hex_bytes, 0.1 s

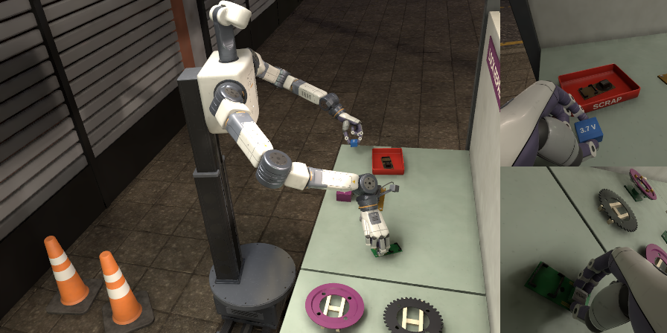R 303 1082 1178, 0 100 1, 16 1 -99, 16, tips 15 32 124, 23 63 125, 7 63 125, -10 40 62, -21 40 56. L 344 1028 1833, -6 81 -58, -96 11 25, 14, tips 15 -27 124, 16 -66 125, 6 -45 63, -10 -43 56, -22 -42 51. Base. Camera 1101, -6 51 85, 99 13 0

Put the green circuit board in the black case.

8007FF7C0800800800FCD8008008008008008008008008008008007ED8028037F4800800800800800800FFA800800800800800800800800800800800800800800800800800800
